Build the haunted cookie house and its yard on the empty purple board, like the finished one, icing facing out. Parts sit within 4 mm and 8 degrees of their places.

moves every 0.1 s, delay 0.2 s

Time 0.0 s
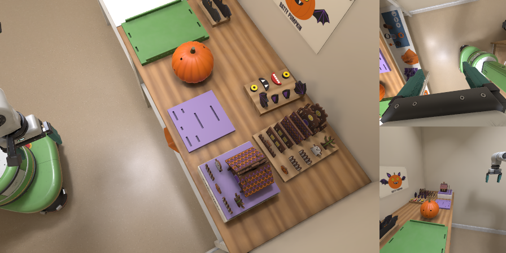C568 R393688310498600495411496455094e316658291

hold
R500498500
R500495500e500495500
R500489500e500489500
R500484500e500483500
R500480500e500480500
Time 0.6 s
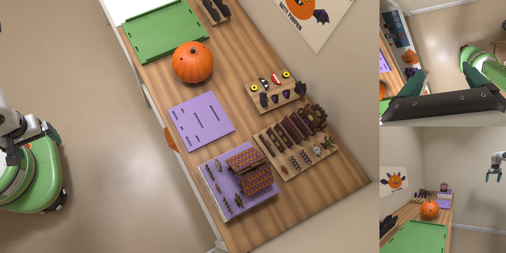C568 R393686310498600495411496455094e317657291

R499476500e500478500
R499473500e501477501
R500475500e501478501
R500478500e501479500
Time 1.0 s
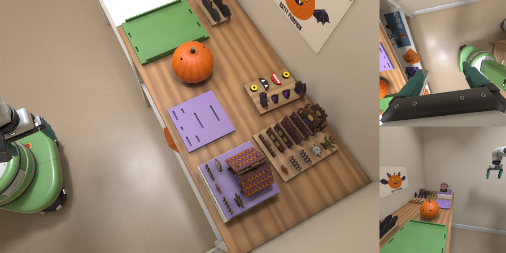C568 R393677309498600495411496455094e317649291

R500479500e500479500
R500480500e500479500
R500479500e500479500
R500478500e500479500
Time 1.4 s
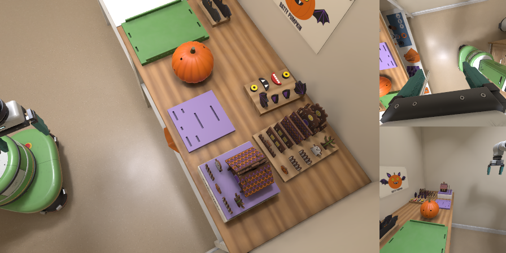C568 R393667309498600495411496455094e317640291

R500479500e500479500
R500479500e500479500
R500479500e500479500
R500479500e500479500
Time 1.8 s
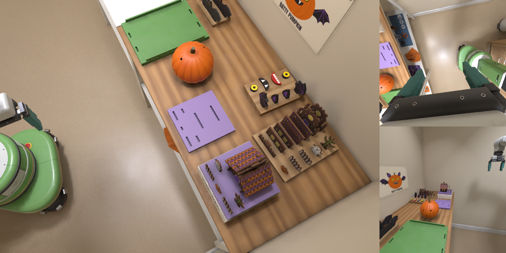C568 R393659309498600495411496455094e317631291

R500479501e500479500
R500479500e500479500
R500479500e500479500
R500479500e500479500
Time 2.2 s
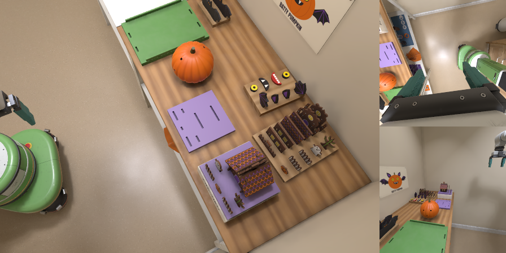C568 R393649310498600495411496455094e317622291

R499479500e500479500
R499479500e500480500
R500480500e500481500
R500481500e500481500
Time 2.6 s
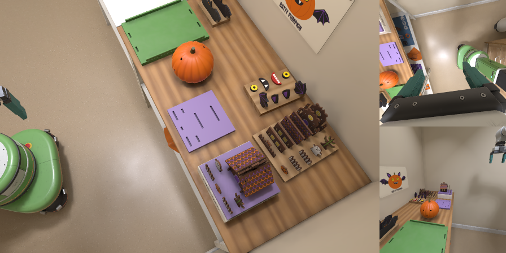C568 R393640309498600495411496455094e317613291

R500484500e499482499
R500488500e499484498
R500494500
hold
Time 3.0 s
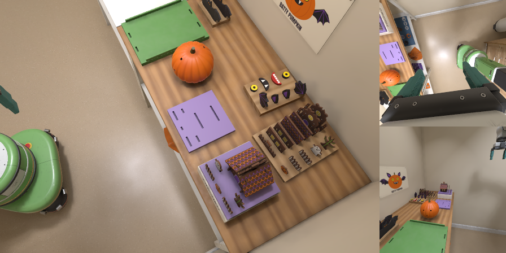C568 R393633310498600495411496455094e317605291

hold
hold
hold
hold
R501500500
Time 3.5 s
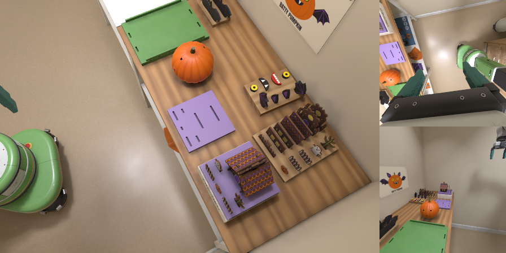C568 R393632309498600495411496455094e317603291

R506501499499502498500
R516504498499506494500
R527507497498509490500
R537509496498512487500
R547509496498514483500
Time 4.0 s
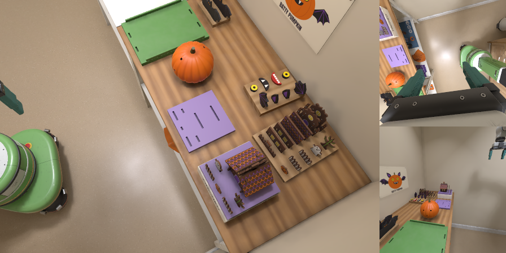C568 R396633309502600494409499458094e318604291

R556509497498516480500
R562508499499516477500
R566506504501515474500e523515497
R568503510502513472500e523517497
